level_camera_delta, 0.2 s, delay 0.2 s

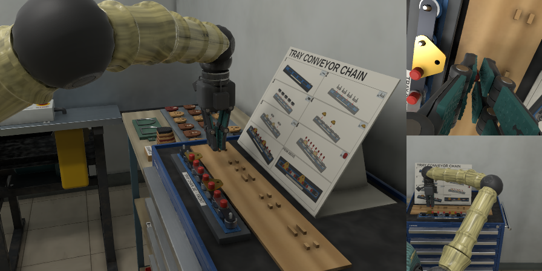R 28 368 946, 1 100 0, 96 -1 29, 7. Camera 1400, 0 35 94, 100 1 0

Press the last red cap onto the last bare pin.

R439488497500500501493
